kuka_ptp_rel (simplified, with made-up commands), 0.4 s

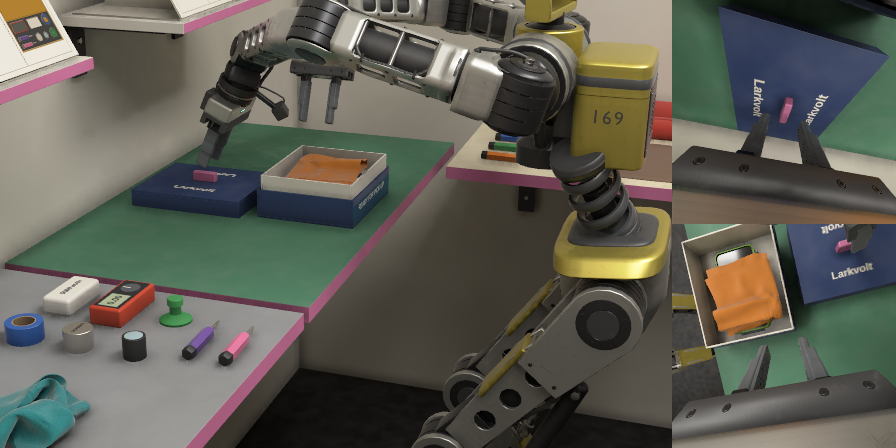R joints 92 45 -85 95 106 -79 -40, 474 -136 124, 1 37 -93, 100 -1 0, 40. L joints 106 2 -123 61 -80 57 59, 618 22 78, 41 0 -91, -1 100 0, 40. Torso joints 322. Base. Camera -202 1739 639, 30 -89 -34, -95 -32 0

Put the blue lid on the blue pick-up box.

R: PTP_REL {A1 0.00, A2 -0.14, A3 0.03, A4 -0.28, A5 0.01, A6 -0.06, A7 -0.14}
L: PTP_REL {A1 -3.21, A2 -0.80, A3 -1.01, A4 -2.13, A5 -1.39, A6 -2.10, A7 0.01}
